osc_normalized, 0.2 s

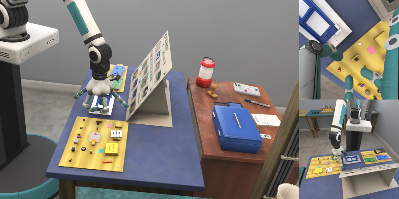R 556 -117 60, 1 2 -100, 18 -98 -2, 48, tips 0 -32 134, 110 -36 132, 19 26 134, -19 26 134, -113 -37 129. Base. Camera 1024 -1135 786, -21 84 -51, 94 31 12

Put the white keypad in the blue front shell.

[0.081, -0.066, 0.001, 0.004, 0.000, -0.372, 0.38, 0.000, 0.000, 0.000, -0.001, 0.003, 0.000, 0.000, 0.000, 0.000, 0.000, 0.000, 0.000, 0.000, 0.000, 0.000, 0.000, 0.000, 0.000]
